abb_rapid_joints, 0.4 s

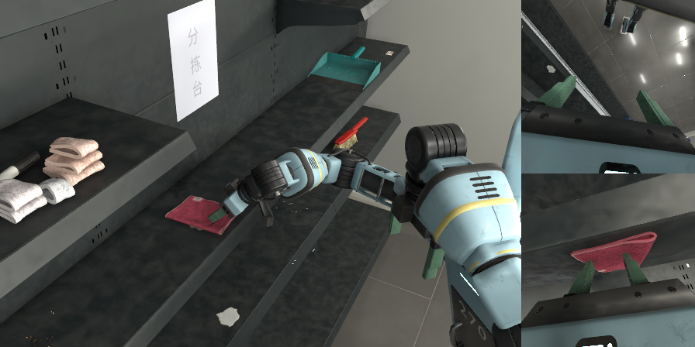R joints 94 68 -59 103 -133 96 -112, 547 -518 1138, 49 -48 -72, 70 71 1, 52. L joints 149 1 -73 80 -50 110 -87, 292 -57 1348, 0 0 -100, 0 100 0, 110. Torso joints 470. Camera 735 515 1949, -23 -80 -55, -96 27 1
T_ROB_R: MoveAbsJ [94.2,68.3,-58.6,103.1,-133.5,95.5,-111.6], vmax, fine, tool0;
T_ROB_R: g_MoveTo 52.2;
T_ROB_L: MoveAbsJ [148.8,0.5,-72.6,80.2,-50.3,109.9,-86.6], vmax, fine, tool0;
T_ROB_L: g_MoveTo 110.0;
Set_torso [469.7];

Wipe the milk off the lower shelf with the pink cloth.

T_ROB_R: MoveAbsJ [95.7,61.7,-59.7,98.3,-135.6,97.2,-111.3], vmax, fine, tool0;
T_ROB_L: MoveAbsJ [148.9,0.4,-72.6,79.9,-50.4,110.0,-86.7], vmax, fine, tool0;
